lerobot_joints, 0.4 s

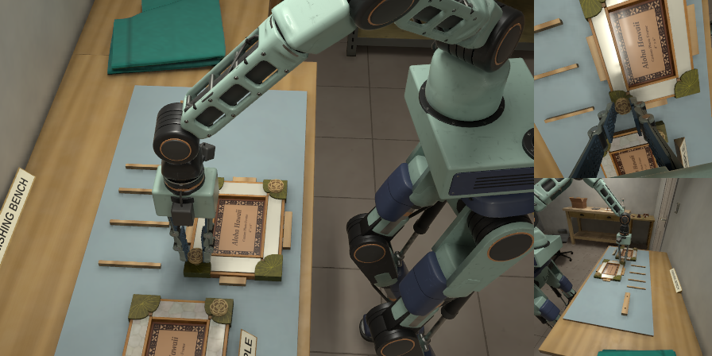R joints -41 49 -30 97 33 44 94, 522 169 70, 0 0 -100, -99 17 0, 27. Torso joints 393. Base. Camera 457 893 1037, -6 -67 -74, -100 10 -1
{"j1.pos": -40.5, "j2.pos": 48.5, "j3.pos": -29.8, "j4.pos": 97.1, "j5.pos": 32.8, "j6.pos": 43.6, "j7.pos": 94.3, "grip.pos": 20, "t1.pos": 393.1, "forward.pos": 0.0, "left.pos": 0.0, "turn_left.pos": 0.0}

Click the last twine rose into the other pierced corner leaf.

{"j1.pos": -39.8, "j2.pos": 50.1, "j3.pos": -28.8, "j4.pos": 97.0, "j5.pos": 33.6, "j6.pos": 42.1, "j7.pos": 93.7, "grip.pos": 14, "t1.pos": 393.1, "forward.pos": -0.1, "left.pos": -0.1, "turn_left.pos": 0.0}
